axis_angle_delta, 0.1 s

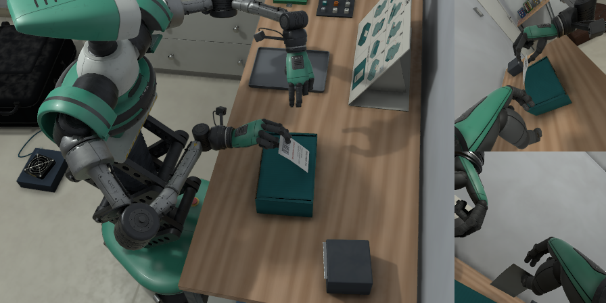R 527 -26 200, 85 9 -51, 51 7 86, 22, tips 15 27 125, 23 64 126, 6 64 125, -10 40 66, -21 39 60. L 514 168 174, -1 -1 -100, -35 94 -1, 44, tips 15 -17 124, 24 -76 125, 6 -76 126, -10 -40 66, -22 -39 60. Base. Camera 744 -859 1290, -26 56 -79, 95 29 -11

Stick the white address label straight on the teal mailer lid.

right position: -1.3 -0.5 -3.3; rotation: 0.04 -0.99 -0.13 6.0; gripper: 2.2; thumb: 0.0 0.0 0.0; index: -0.1 0.0 0.0; middle: 0.0 0.0 0.0; ring: 0.0 0.0 -0.1; little: 0.0 0.0 0.0
left position: 0.0 0.0 0.0; gripper: 4.4; thumb: 0.0 -0.1 0.0; index: 0.0 0.0 0.0; middle: 0.0 0.0 0.0; little: 0.0 0.0 0.0
base: 0.0 0.0 0.0
